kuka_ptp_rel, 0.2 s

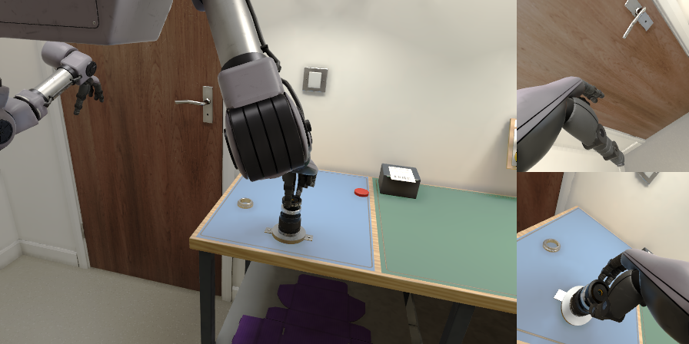R joints -45 27 122 1 -40 31, 251 -370 116, 0 0 -100, 100 -10 0, 45, tips 15 15 125, 23 76 125, 5 76 125, -12 43 56, -28 39 51. L joints -13 8 128 -11 -68 2, 419 353 252, 17 30 -94, -98 -2 -18, 96, tips 15 12 123, 26 -105 124, 5 -106 125, -16 -106 122, -40 -102 103. Torso joints 699. Base. Camera -575 -470 544, 89 21 -40, 25 -97 5

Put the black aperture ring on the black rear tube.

R: PTP_REL {A1 1.80, A2 -5.10, A3 -1.46, A4 -6.31, A5 -2.86, A6 6.19}
R: GRIP(22.1)
L: PTP_REL {A1 -0.07, A2 -0.02, A3 0.04, A4 -0.01, A5 0.01, A6 0.00}
